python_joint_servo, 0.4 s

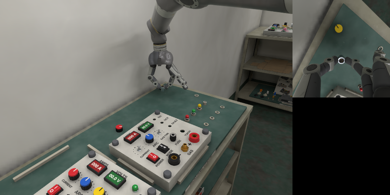R joints -9 79 -54 63 37 77 84, 722 -201 84, -4 -3 -100, -84 -53 5, 17, tips 0 -21 175, 30 106 172, 0 20 178, -30 110 168. Torso joints 940. Base. Camera 179 510 501, 60 -65 -48, -75 -66 -5
arm.servo_j([-0.165, 1.387, -0.942, 1.096, 0.648, 1.338, 1.468])
arm.gripper.move(0.017)
arm.move_thumb(0.000, -0.021, 0.175)
arm.move_index(0.030, 0.106, 0.172)
arm.move_middle(0.000, 0.020, 0.178)
arm.move_ring(-0.030, 0.110, 0.168)
torso.move(0.940)
base.move(0.000, 0.000, 0.000)

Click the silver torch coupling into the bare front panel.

arm.servo_j([-0.388, 1.196, -0.907, 1.533, 0.692, 1.145, 1.284])
arm.gripper.move(0.003)
arm.move_thumb(0.000, -0.004, 0.169)
arm.move_index(0.030, 0.109, 0.169)
arm.move_middle(0.000, -0.006, 0.167)
arm.move_ring(-0.030, 0.099, 0.175)
